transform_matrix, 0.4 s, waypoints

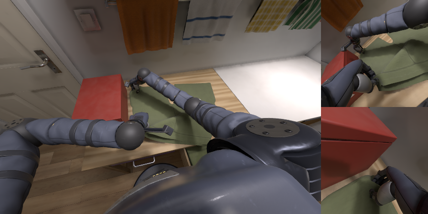R 673 -98 160, -1 5 -100, 96 29 0, 20, tips 16 35 121, 21 68 124, 4 72 124, -13 75 122, -27 77 109. L 329 -55 259, 0 0 -100, -93 37 0, 0, tips 18 -48 121, 16 -61 126, 4 -57 125, -12 -51 122, -27 -53 109. Base. Head -25 55. Camera 115 -31 724, 52 -24 -82, -42 -91 0
right matrix: -0.291 0.957 -0.011 0.673 0.955 0.291 0.046 -0.098 0.047 0.002 -0.999 0.160; gripper: 0.020; thumb: 0.016 0.035 0.121; index: 0.021 0.068 0.124; middle: 0.004 0.072 0.124; ring: -0.013 0.075 0.122; little: -0.027 0.077 0.109
left matrix: -0.370 -0.929 -0.004 0.329 -0.929 0.370 0.002 -0.055 0.000 0.004 -1.000 0.259; gripper: 0.000; thumb: 0.018 -0.048 0.121; index: 0.016 -0.061 0.126; middle: 0.004 -0.057 0.125; ring: -0.012 -0.051 0.122; little: -0.027 -0.053 0.109
base: 0.000 0.000 0.000
head: -0.437 0.960

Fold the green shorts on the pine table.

right matrix: -0.290 0.957 -0.015 0.669 0.956 0.291 0.045 -0.099 0.048 -0.001 -0.999 0.159; gripper: 0.039; thumb: 0.015 0.019 0.125; index: 0.021 0.074 0.125; middle: 0.004 0.073 0.126; ring: -0.013 0.073 0.121; little: -0.027 0.075 0.110
left matrix: -0.370 -0.929 -0.005 0.330 -0.929 0.370 0.002 -0.055 0.000 0.005 -1.000 0.259; thumb: 0.020 -0.072 0.107; index: 0.020 -0.039 0.117; middle: 0.005 -0.046 0.120
